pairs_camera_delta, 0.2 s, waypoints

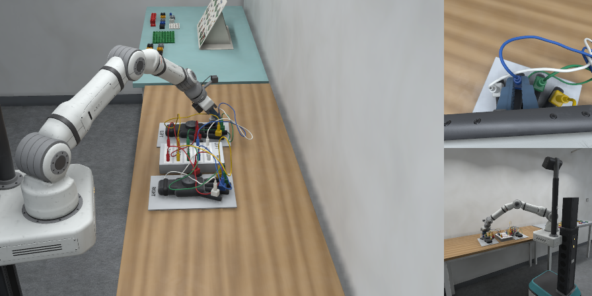R -20 -124 2135, 52 57 64, 44 46 -77, 11. Base. Camera 1051, 1 -86 -51

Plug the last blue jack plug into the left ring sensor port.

position x=+0 y=+14 z=+8 rotation rx=-0.4 ry=-0.4 rz=+0.5 grip=-10
